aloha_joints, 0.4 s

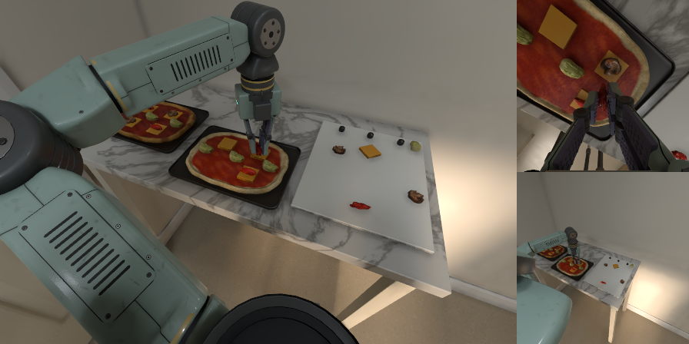R joints -75 112 75 108 64 96 -64, 646 114 77, 0 -1 -100, 44 -90 1, 13. Torso joints 568. Base. Head 13 47. Camera 234 18 437, 66 15 -73, 23 -97 0
[-1.304, 1.952, 1.311, 1.892, 1.117, 1.677, -1.124, 0.11, 0.568, 0.000, 0.000, 0.000, 0.228, 0.822]

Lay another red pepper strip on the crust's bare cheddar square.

[-1.301, 1.949, 1.409, 1.681, 1.172, 1.676, -1.610, 0.09, 0.568, 0.000, 0.000, 0.000, 0.227, 0.822]
